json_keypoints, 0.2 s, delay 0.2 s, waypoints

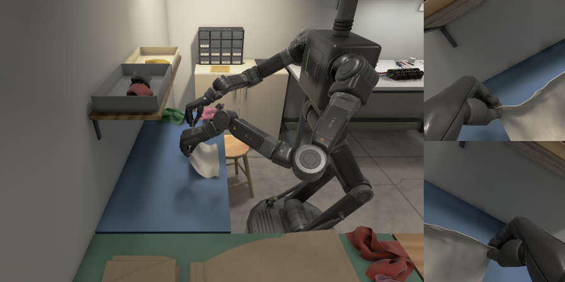R 564 -23 942, 19 21 -96, 98 -1 19, 0, tips 15 41 125, 22 52 126, 4 51 126, -13 47 122, -28 49 109. L 564 182 942, 18 -22 -96, -98 1 -19, 0, tips 13 -40 126, 21 -51 126, 4 -50 126, -13 -47 121, -28 -49 109. Base. Camera 480 1033 1538, -1 -84 -55, -100 1 0
{"right": {"points": [540.9, -47.5, 1057.5, 554.0, -22.5, 940.4, 573.6, -22.6, 944.3], "thumb": [14.8, 40.8, 125.2], "index": [22.0, 51.5, 126.1], "middle": [4.0, 50.9, 125.8], "ring": [-12.6, 46.9, 121.7], "little": [-27.8, 49.0, 109.4]}, "left": {"points": [542.3, 208.9, 1057.2, 554.4, 182.3, 940.4, 574.1, 182.1, 944.2], "thumb": [13.2, -39.9, 125.6], "index": [21.4, -51.5, 125.9], "middle": [4.2, -49.8, 126.1], "ring": [-12.9, -47.2, 121.3], "little": [-27.8, -48.8, 109.5]}, "base": [0.0, 0.0, 0.000]}

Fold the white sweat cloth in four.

{"right": {"points": [568.8, -48.4, 1026.5, 587.0, -22.6, 910.3, 606.5, -22.8, 915.0], "thumb": [16.2, 58.9, 118.5], "index": [19.8, 41.8, 122.2], "middle": [4.5, 45.7, 123.5], "ring": [-12.6, 46.8, 121.7], "little": [-27.7, 49.6, 109.4]}, "left": {"points": [570.9, 209.0, 1026.4, 588.4, 182.2, 910.3, 607.8, 182.2, 915.0], "thumb": [16.4, -59.1, 119.0], "index": [19.9, -39.8, 121.1], "middle": [4.2, -45.6, 123.2], "ring": [-12.9, -47.0, 121.2], "little": [-27.7, -48.8, 109.5]}, "base": [-0.1, 0.1, 0.000]}
